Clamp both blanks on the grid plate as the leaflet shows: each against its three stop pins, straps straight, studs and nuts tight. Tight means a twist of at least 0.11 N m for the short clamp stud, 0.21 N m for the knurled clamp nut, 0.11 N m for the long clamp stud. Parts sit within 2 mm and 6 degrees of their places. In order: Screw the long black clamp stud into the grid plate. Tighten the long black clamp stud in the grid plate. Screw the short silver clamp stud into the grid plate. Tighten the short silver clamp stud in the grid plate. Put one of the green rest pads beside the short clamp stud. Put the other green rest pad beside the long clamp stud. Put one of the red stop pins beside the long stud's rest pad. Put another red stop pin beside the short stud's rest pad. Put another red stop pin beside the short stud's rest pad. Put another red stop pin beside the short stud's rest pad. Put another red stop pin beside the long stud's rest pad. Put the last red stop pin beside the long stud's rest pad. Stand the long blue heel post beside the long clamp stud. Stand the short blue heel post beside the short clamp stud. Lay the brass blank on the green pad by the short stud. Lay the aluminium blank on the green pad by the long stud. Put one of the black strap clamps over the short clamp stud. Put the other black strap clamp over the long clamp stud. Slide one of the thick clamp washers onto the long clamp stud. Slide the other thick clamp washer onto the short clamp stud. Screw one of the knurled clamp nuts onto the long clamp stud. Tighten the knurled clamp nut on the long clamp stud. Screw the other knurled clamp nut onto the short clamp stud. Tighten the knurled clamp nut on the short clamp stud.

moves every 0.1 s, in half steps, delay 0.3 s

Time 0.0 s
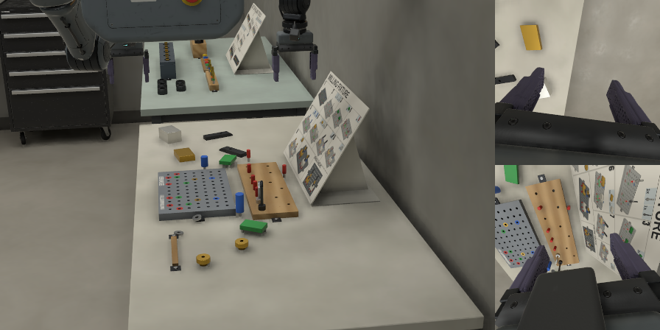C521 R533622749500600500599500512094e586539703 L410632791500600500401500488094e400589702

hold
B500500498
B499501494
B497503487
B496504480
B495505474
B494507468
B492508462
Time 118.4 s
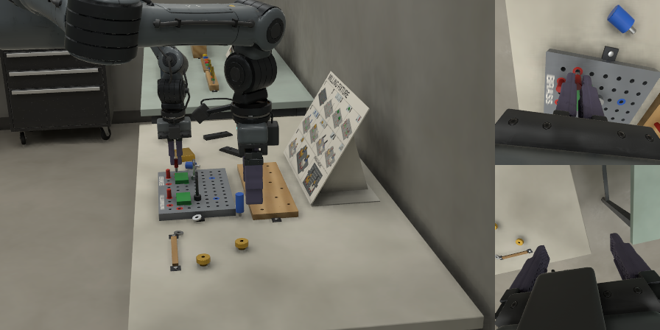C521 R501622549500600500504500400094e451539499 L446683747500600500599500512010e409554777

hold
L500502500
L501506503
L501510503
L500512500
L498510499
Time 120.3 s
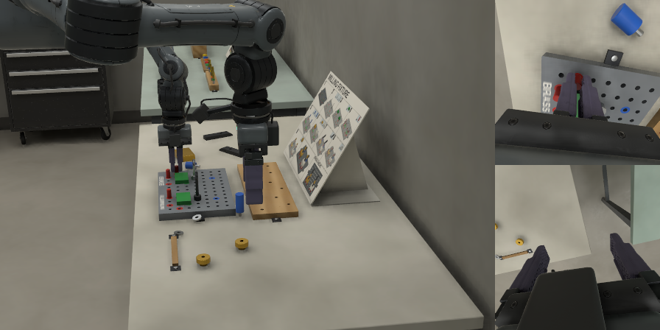C521 R501622549500600500504500400094e451539499 L446688747500600500599500512010e409558775

L500500500500500500515
L500500500500500500511
hold
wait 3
L501494498
L503470499
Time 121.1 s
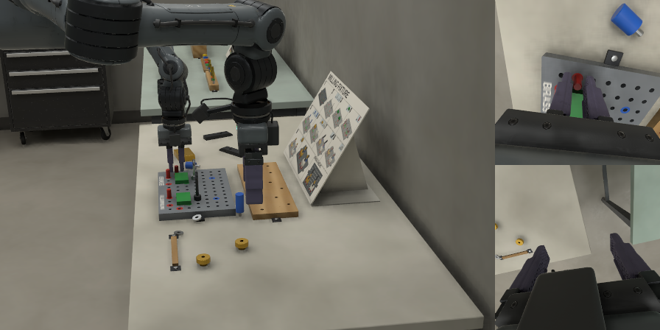C521 R501622549500600500504500400094e451539499 L446688747500600500599500512021e409558775

L515452503500500500509
L553462506
L589484506
L608494504
L608498506
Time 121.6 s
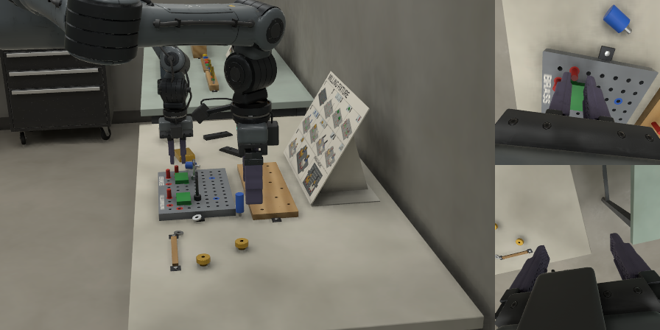C521 R501622549500600500504500400094e451539499 L454680748500600500599500512021e410554777

L605498507
L607498505
L608498506
L601500507
L579506504
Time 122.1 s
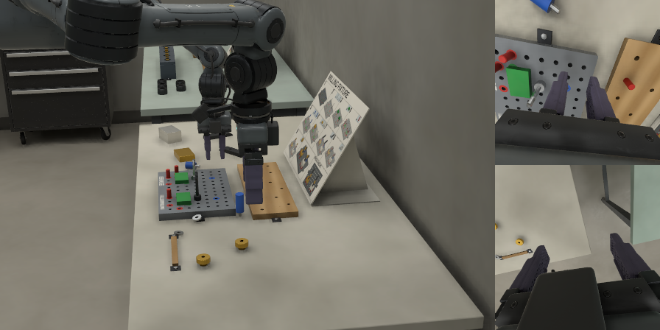C521 R501622549500600500504500400094e451539499 L484679750500600499599500512030e424567769

L553512504
L525514502
L506512502
hold
hold
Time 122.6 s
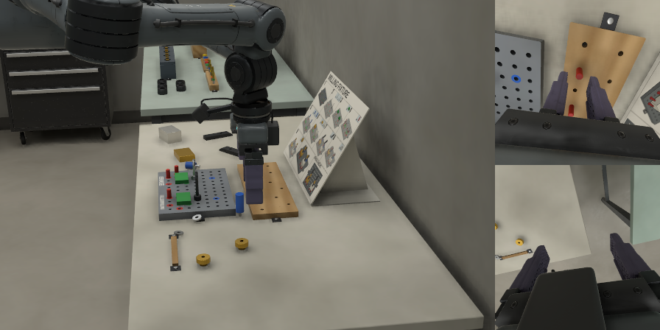C521 R501622549500600500504500400094e451539499 L500681751499600499599501512030e437573760

hold
L500516500
L500530500
L499530497
L500522500
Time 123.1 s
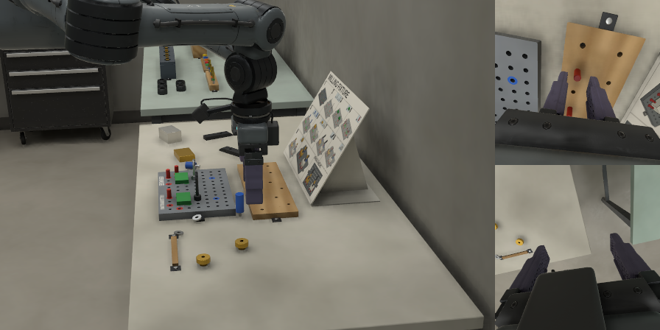C521 R501622549500600500504500400094e451539499 L499684751500600500599500512030e438574760

L500514500
hold
hold
L502498501500500500470
hold
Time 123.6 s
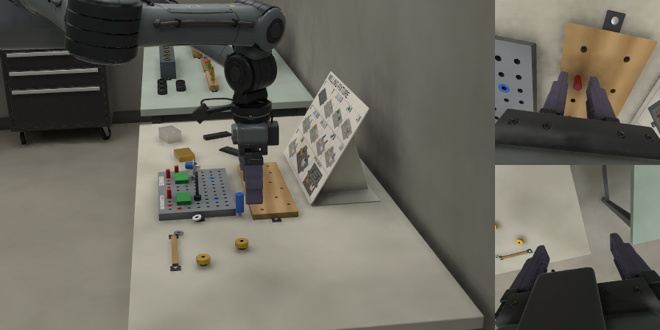C521 R501622549500600500504500400094e451539499 L499689751500600500599500512030e439577757

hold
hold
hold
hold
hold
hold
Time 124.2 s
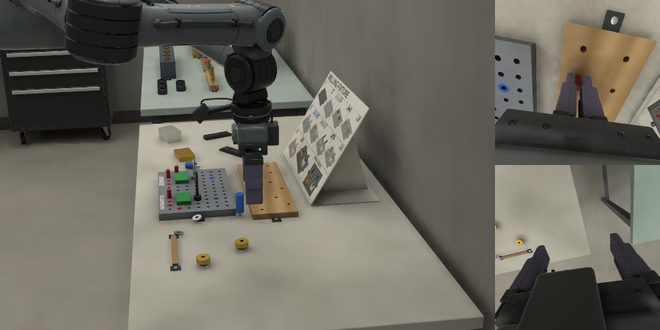C521 R501622549500600500504500400094e451539499 L499688751500600500599500512011e439577757

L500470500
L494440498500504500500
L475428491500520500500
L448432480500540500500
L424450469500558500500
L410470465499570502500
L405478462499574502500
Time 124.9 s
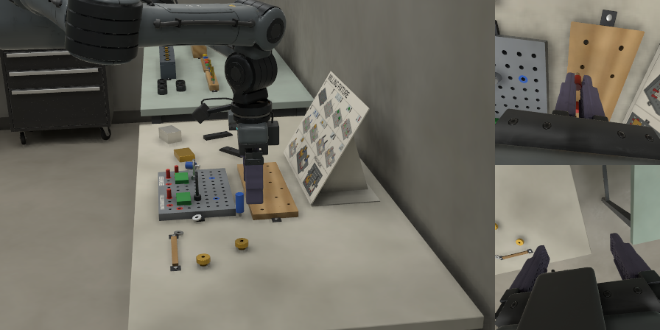C521 R501622549500600500504500400094e451539499 L494674748500600501600500496012e432568766

L405478462499574502500
L404480463499574502500
L404480463499576502500
L405482462499576502500
L407488463499572502500
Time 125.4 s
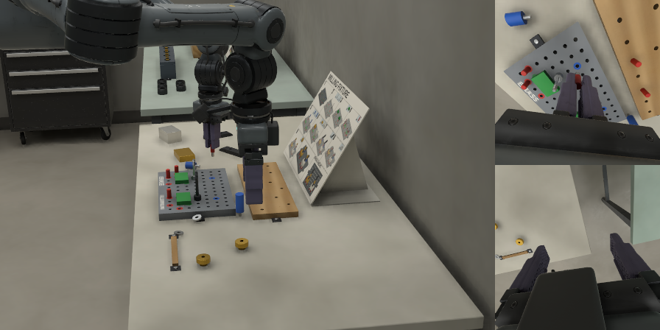C521 R501622549500600500504500400094e451539499 L465666737500600501569501427011e418556775

L417510467500564500500
L434534473500552500500
L459552483497532501500
L481560492498516499500
L494558498500506500500e509532489
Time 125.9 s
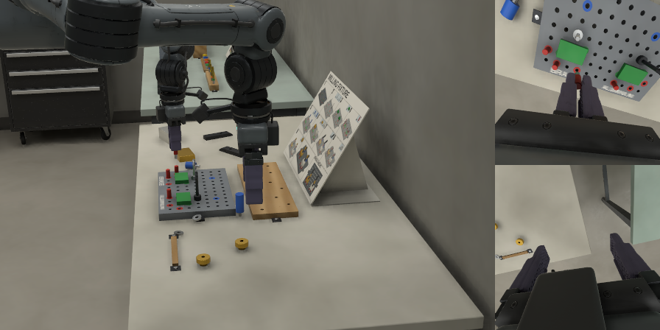C521 R501622549500600500504500400094e451539499 L445668729500600501519501402011e411551778

L498548499
L503532499
L500518500
L499508502
hold
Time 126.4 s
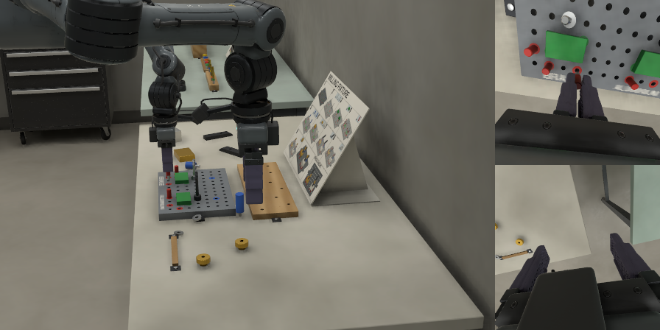C521 R501622549500600500504500400094e451539499 L442682728499600500512500401011e413559775

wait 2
L500502500
L500506500
L498508499
L498510499
L500510500
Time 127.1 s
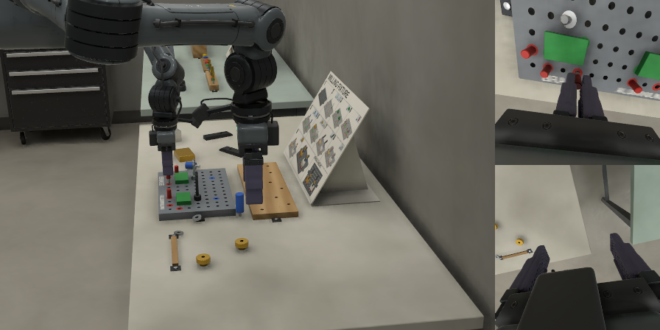C521 R501622549500600500504500400094e451539499 L442683728499600500512500401011e413560774

L500510500
L500510500
L500510500
L500510500
L500510500
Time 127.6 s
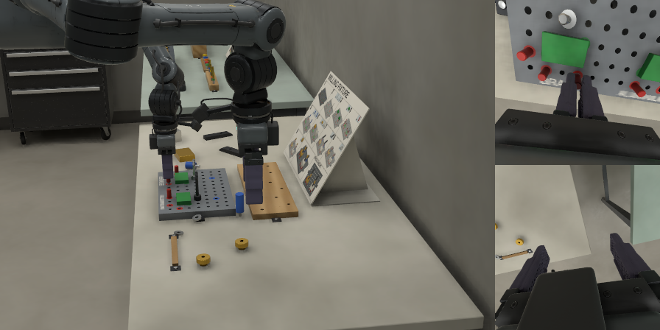C521 R501622549500600500504500400094e451539499 L442686728499600500512500401011e413562774

L500508500
hold
hold
L499500497
hold
hold
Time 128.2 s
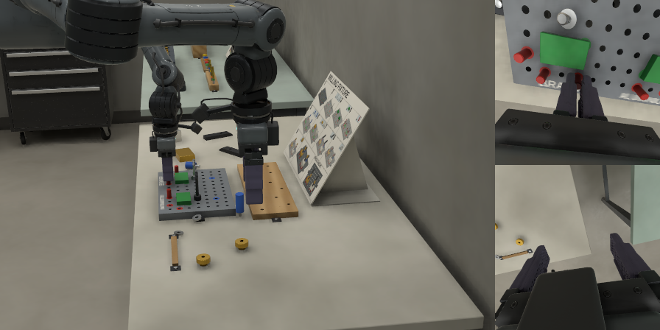C521 R501622549500600500504500400094e451539499 L442687728499600500512500401011e413563773

L500500500
L500500500499500502515
L500500500500500500511
hold
hold
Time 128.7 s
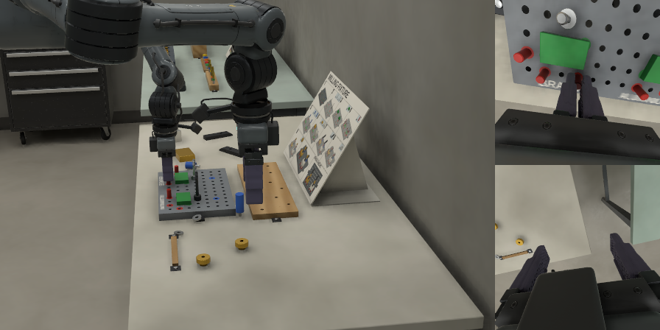C521 R501622549500600500504500400094e451539499 L442687728499600500512500401011e413563773

hold
hold
L500490500
L502466501
L512440500500498500509
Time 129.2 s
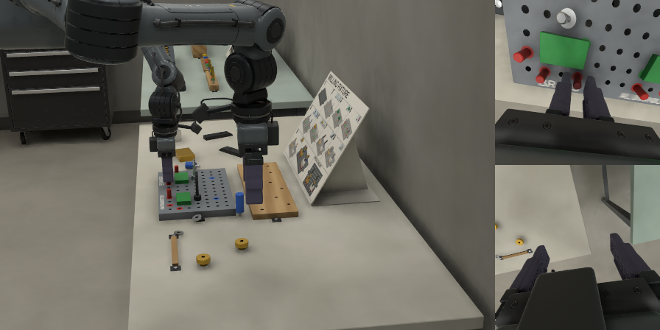C521 R501622549500600500504500400094e451539499 L442687728499600500512500401022e413563773

L533426500500496500500
L559434501500494500500
L585470501500490500500
L603504500500488500500
L606520498500486500500
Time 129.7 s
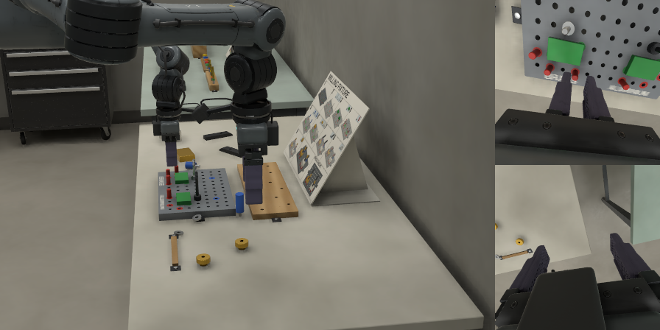C521 R501622549500600500504500400094e451539499 L449672728500600500515500401026e414555776

L606524498500486500500
L605524500500488500500
L605524500500488500500
L604526502500486500500
L598524500501488498500
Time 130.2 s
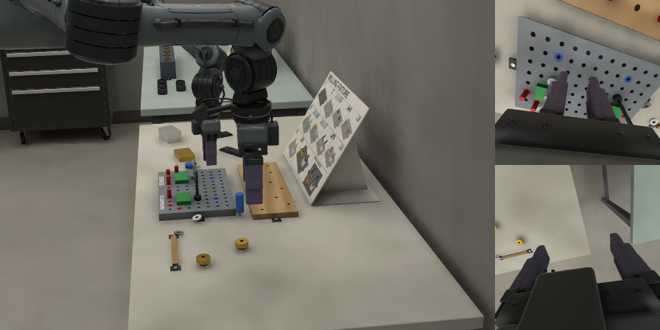C521 R501622549500600500504500400094e451539499 L478676728500600500527500404031e428568767

L579518499501492498500
L554512502502494501500
L525506502
L504502501501498498500
L497500501
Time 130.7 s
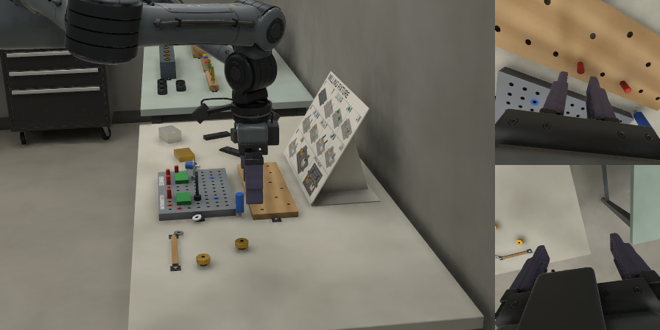C521 R501622549500600500504500400094e451539499 L501682728499600500536500407031e443576755

hold
L500504500
L499520502
L497530501
L499528497
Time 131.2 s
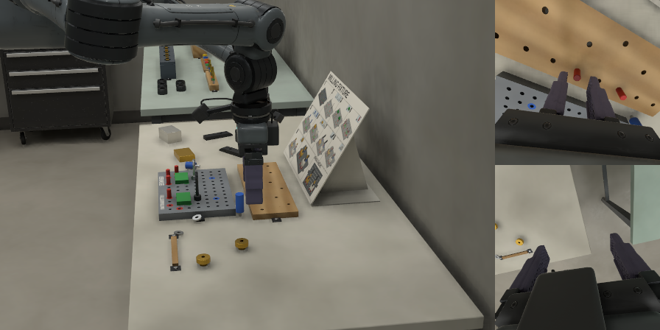C521 R501622549500600500504500400094e451539499 L502682728500600500537500407031e443576755

L500520500
L500510500
hold
hold
L500500500500500500470
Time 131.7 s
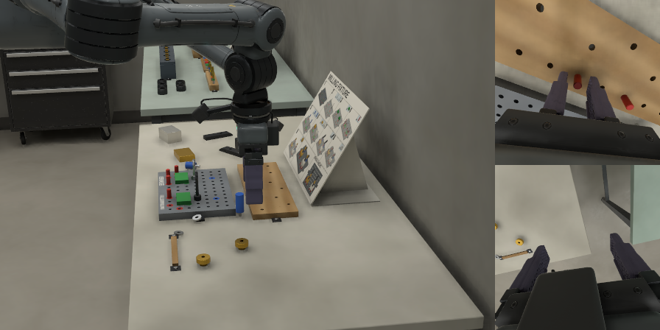C521 R501622549500600500504500400094e451539499 L502688728500600500537500407031e444579752

hold
hold
hold
hold
hold
hold
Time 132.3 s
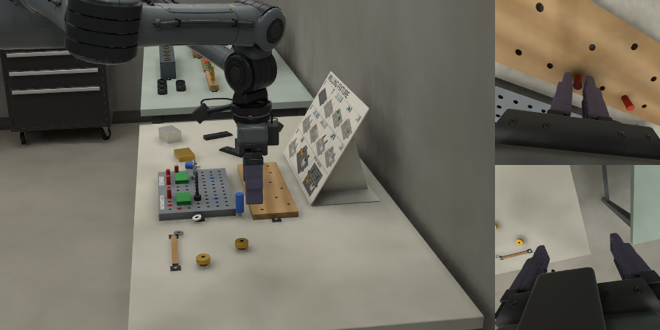C521 R501622549500600500504500400094e451539499 L502688728500600500537500407011e444579752

hold
L500470500
L498440496
L486424488
L467422474
L448438456
L433460442
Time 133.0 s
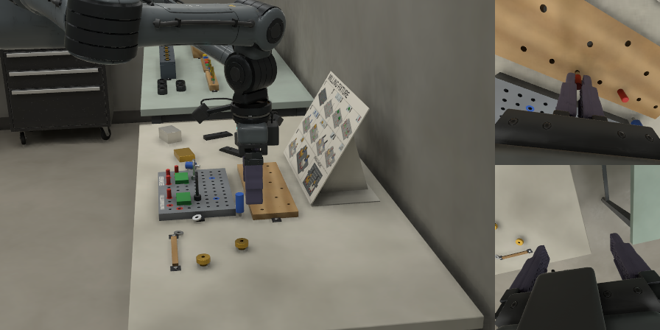C521 R501622549500600500504500400094e451539499 L501680728500600500537500407011e442574757

L427474433
L424480433e486498507
L424480433
L424480433
L424482433e511502495
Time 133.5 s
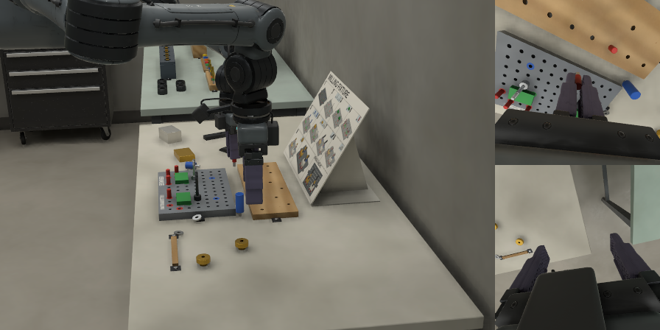C521 R501622549500600500504500400094e451538499 L485666713501600501537500407011e436572762

L427482433e529492493
L429492434e540494483
L429508437e541504474
L447530453e524518475
L467548471
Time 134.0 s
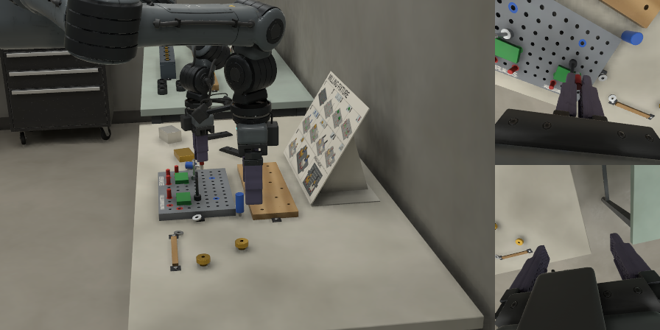C521 R501622549500600500504500400094e451538499 L464661695501600501537500407011e440572760

L483560486
L493562496e477528492
L498558499
L500548500
L502532501
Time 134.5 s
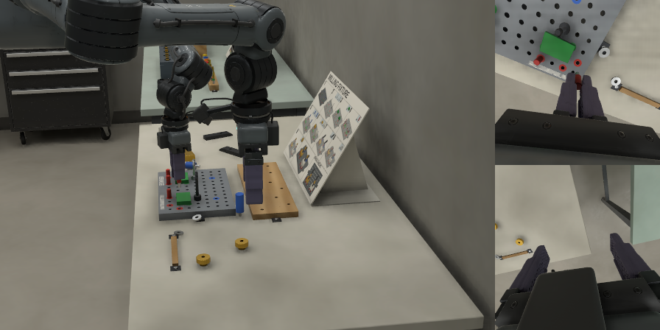C521 R501622549500600500504500400094e451539499 L453674685500600501537501407011e441579754

L500518500
hold
hold
hold
L500500500
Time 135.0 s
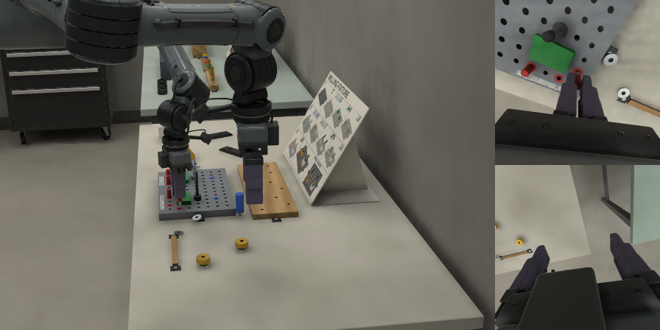C521 R501622549500600500504500400094e451539499 L453682685500600500537500407011e439581753

L500504500
L500510500
L500512500
L500510500
L500510500
L502510501
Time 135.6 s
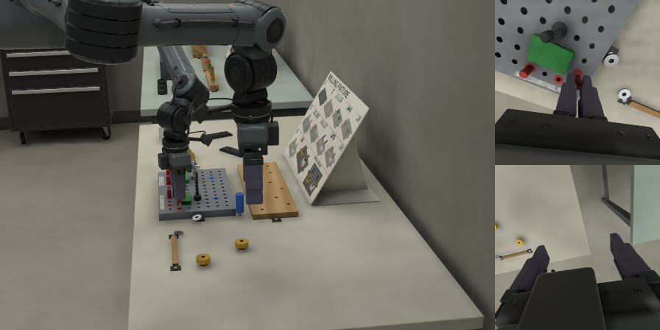C521 R501622549500600500504500400094e451539499 L453684685500600500537500407011e439582753

L502510501
L502510501
L500510500
L500510500
hold
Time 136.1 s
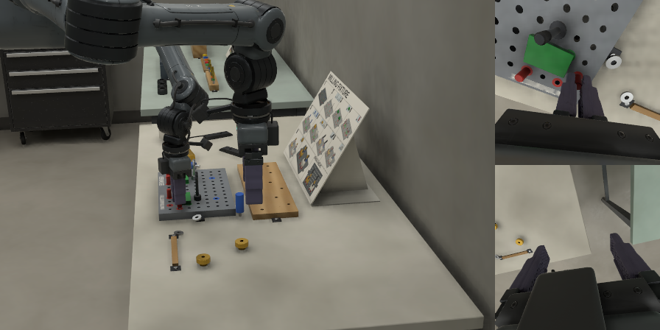C521 R501622549500600500504500400094e451539499 L453687685500600500537500407011e438583752

hold
L500500500
hold
hold
hold
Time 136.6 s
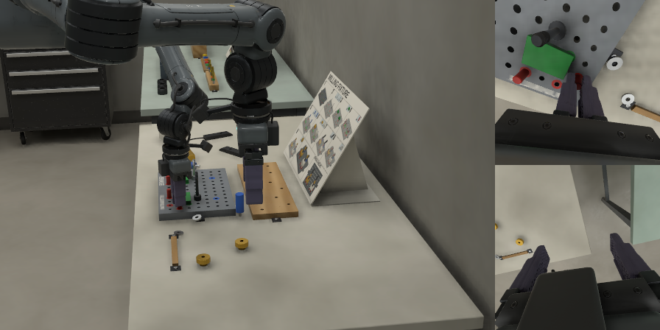C521 R501622549500600500504500400094e451539499 L453687685500600500537500407010e438583752

L500500500500500500514
L500500500500500500511
hold
hold
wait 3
L500480500
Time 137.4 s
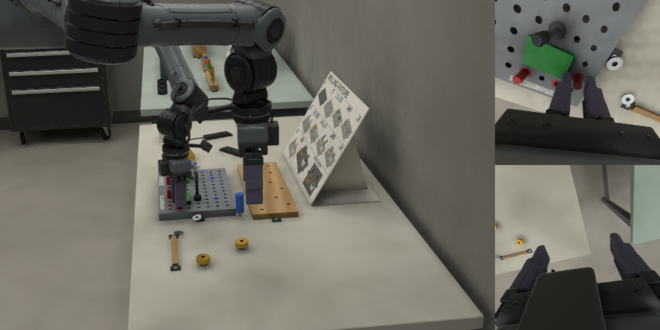C521 R501622549500600500504500400094e451539499 L453687685500600500537500407021e438583752

L500456500500500500509
L505432503
L508416503
L531422511500496500500
L557444523500492500500
L576478531502488501500
